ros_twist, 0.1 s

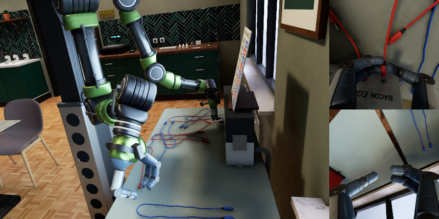R 320 -537 298, 15 -6 -99, 47 88 2, 24, tips 0 -21 129, 12 20 130, -12 20 131. L 467 451 33, 11 -11 -99, 5 99 -10, 4, tips 0 11 126, 12 -9 130, -12 -11 130. Base. Camera 512 -962 679, -24 90 -36, 97 21 -11

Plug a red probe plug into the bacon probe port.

right_twist: {linear: {x: 0.000, y: 0.000, z: 0.000}, angular: {x: 0.00, y: 0.00, z: 0.00}}
right_gripper: {position: 0.025}
right_thumb: {thumb_x: 0.000, thumb_y: 0.000, thumb_z: 0.000}
right_index: {index_x: 0.000, index_y: 0.000, index_z: 0.000}
right_middle: {middle_x: 0.000, middle_y: 0.000, middle_z: 0.000}
left_twist: {linear: {x: 0.029, y: -0.001, z: 0.001}, angular: {x: 0.00, y: 0.00, z: 0.00}}
left_gripper: {position: 0.000}
left_thumb: {thumb_x: 0.000, thumb_y: 0.000, thumb_z: 0.000}
left_index: {index_x: 0.000, index_y: 0.000, index_z: 0.000}
left_middle: {middle_x: 0.000, middle_y: 0.000, middle_z: 0.000}
cmd_vel: {linear: {x: 0.000, y: 0.000}, angular: {z: 0.00}}
